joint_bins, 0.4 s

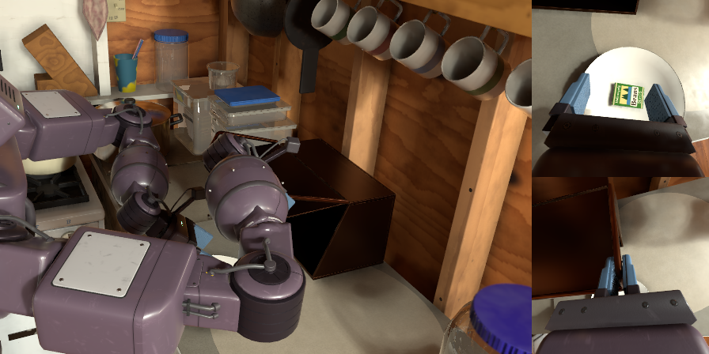R joints 83 51 -60 116 45 -90 -101, 647 -91 223, 72 -1 -69, -2 -100 -1, 10. L joints 80 40 -84 129 18 -88 -83, 521 0 79, 77 -20 -60, -24 -97 1, 86. Torso joints 232. Camera 139 -961 778, 42 79 -44, 89 -44 6

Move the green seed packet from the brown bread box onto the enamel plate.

106 122 108 129 83 144 143 24 124 178 135 159 137 136 127 250 128
